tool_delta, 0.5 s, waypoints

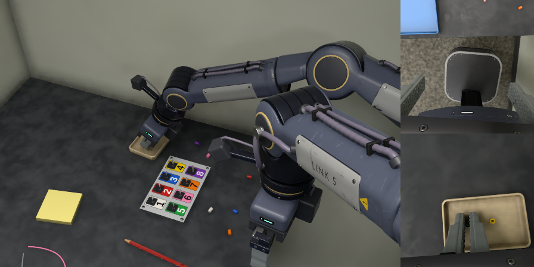R -132 907 867, -40 89 21, 46 1 89, 6. L 101 642 429, 0 100 0, 47 0 88, 110. Camera 928, -1 71 70, 100 1 0

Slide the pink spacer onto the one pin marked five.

R500500501500500500507 L500500500500500500500
